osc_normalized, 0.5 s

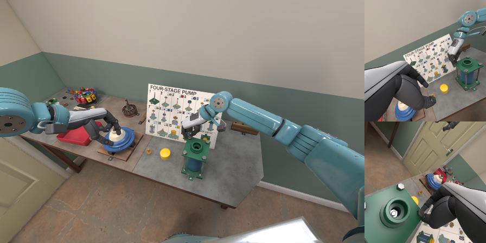R 488 -127 187, 0 0 -100, 29 96 0, 0, tips 5 41 121, 16 58 123, 7 45 62. L 419 142 340, -14 -31 -94, -91 42 0, 15, tips 15 -26 125, 15 -68 126, 7 -44 74. Base. Camera 114 -15 684, 68 -14 -72, -20 -98 0

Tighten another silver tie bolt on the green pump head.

[0.001, -0.003, 0.002, 0.010, -0.004, -0.316, 1.00, -0.021, -0.010, 0.009, 0.000, 0.000, 0.000, 0.000, 0.000, 0.000, 0.000, 0.000, 0.000, 0.000, 0.000, 0.000, 0.68, 0.000, 0.000, 0.000, 0.000, 0.000, 0.000, 0.000, 0.000, 0.000, 0.000, 0.000, 0.000]
